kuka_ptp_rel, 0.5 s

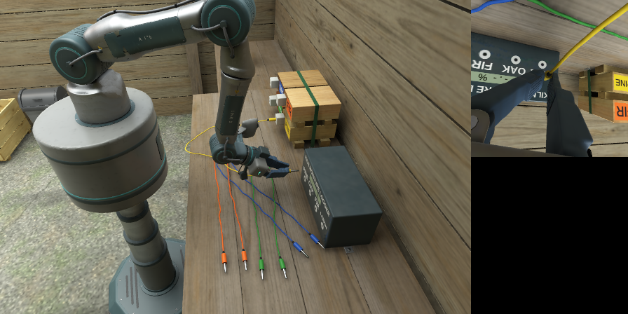R joints 28 70 122 -23 -68 4, 551 -178 104, 83 -3 -55, 13 98 14, 11. Torso joints 410. Camera 193 -873 810, 20 74 -65, 96 -29 -4

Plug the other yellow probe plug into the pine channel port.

PTP_REL {A1 -0.34, A2 4.74, A3 -7.60, A4 -1.16, A5 3.02, A6 0.95}
GRIP(0.0)
